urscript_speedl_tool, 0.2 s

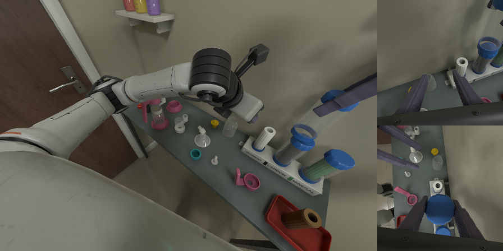R 343 198 242, -19 94 28, 83 1 56, 58. L 182 278 303, 57 70 42, 59 0 -80, 60. Base. Camera 507, 0 75 66, 100 0 0

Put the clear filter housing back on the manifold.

speedl(in_tool([0.172, -0.030, 0.071, 0.00, 0.00, 0.00]), a=5) # right
rq_move(160) # right
speedl(in_tool([-0.082, -0.126, -0.071, 0.04, -0.07, -0.04]), a=5) # left
rq_move(136) # left
set_base([0.000, 0.000, 0.00])
